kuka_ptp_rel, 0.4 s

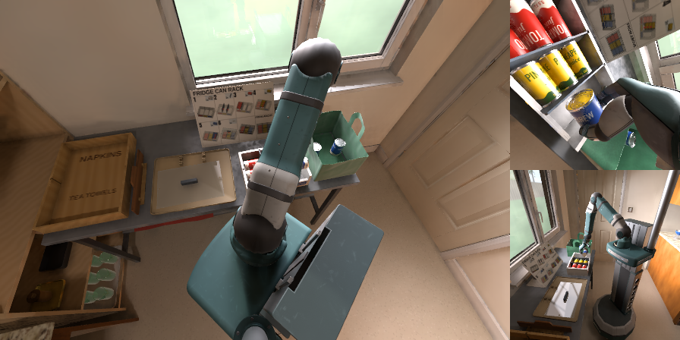R joints 75 46 123 -13 -46, 160 -431 931, -43 -6 -90, 75 -58 -32, 47, tips 15 17 124, 21 79 126, 4 79 125. Torso joints 805. Base. Head -52 58. Camera -18 118 1742, 32 -42 -85, -79 -61 0

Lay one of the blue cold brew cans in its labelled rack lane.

PTP_REL {A1 0.48, A2 3.05, A3 -0.61, A4 -3.94, A5 0.12}
GRIP(32.2)
